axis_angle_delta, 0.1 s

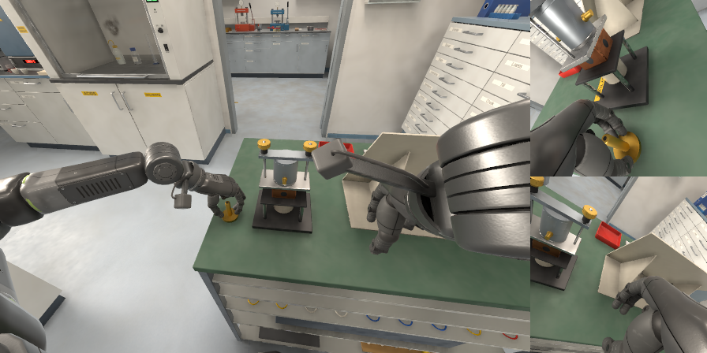R 332 -78 195, 0 0 -100, 99 -13 0, 41, tips 15 19 124, 24 75 125, 6 75 125, -10 40 66, -21 39 59. L 420 244 24, 0 0 -100, -66 75 0, 28, tips 15 -25 125, 24 -68 125, 6 -68 125, -10 -41 65, -22 -40 58. Base. Head 18 37. Camera 116 28 462, 71 24 -66, 30 -95 -2

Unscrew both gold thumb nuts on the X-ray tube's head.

right position: 0.0 0.0 0.0; gripper: 4.2; thumb: 0.0 -0.1 0.0; index: -0.1 0.1 0.0; middle: 0.0 0.0 0.0; ring: -0.1 0.0 0.0; little: 0.0 0.0 0.0
left position: 0.0 0.0 0.2; rotation: 0.15 -0.69 -0.71 0.1; thumb: 0.0 0.0 0.0; index: 0.0 0.1 0.0; middle: 0.0 0.0 0.0; ring: 0.0 0.0 0.0; little: 0.1 0.0 0.0
